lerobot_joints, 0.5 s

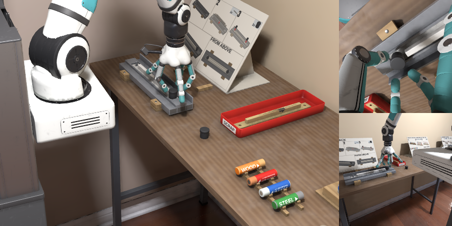R joints -27 30 117 0 33 21, 472 215 941, 0 0 -100, 99 10 0, 46, tips 0 -31 147, 109 -35 132, 19 26 147, -18 25 146, -113 -37 129. Torso joints 755. Camera -212 -1262 1812, 35 78 -51, 92 -40 2
{"j1.pos": -27.3, "j2.pos": 29.5, "j3.pos": 117.2, "j4.pos": 0.5, "j5.pos": 33.1, "j6.pos": 21.0, "grip.pos": 29, "thumb_x.pos": 0.0, "thumb_y.pos": -31.0, "thumb_z.pos": 146.7, "index_x.pos": 109.3, "index_y.pos": -35.2, "index_z.pos": 132.5, "middle_x.pos": 18.9, "middle_y.pos": 25.6, "middle_z.pos": 146.8, "ring_x.pos": -18.1, "ring_y.pos": 24.9, "ring_z.pos": 146.2, "little_x.pos": -112.6, "little_y.pos": -37.0, "little_z.pos": 128.9, "t1.pos": 755.0}

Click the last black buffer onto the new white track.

{"j1.pos": -15.4, "j2.pos": 24.3, "j3.pos": 122.6, "j4.pos": 0.5, "j5.pos": 33.1, "j6.pos": 9.1, "grip.pos": 29, "thumb_x.pos": 0.0, "thumb_y.pos": -31.0, "thumb_z.pos": 146.7, "index_x.pos": 112.6, "index_y.pos": -36.3, "index_z.pos": 129.0, "middle_x.pos": 18.8, "middle_y.pos": 25.5, "middle_z.pos": 146.8, "ring_x.pos": -18.2, "ring_y.pos": 24.9, "ring_z.pos": 146.2, "little_x.pos": -112.5, "little_y.pos": -37.0, "little_z.pos": 129.0, "t1.pos": 755.0}
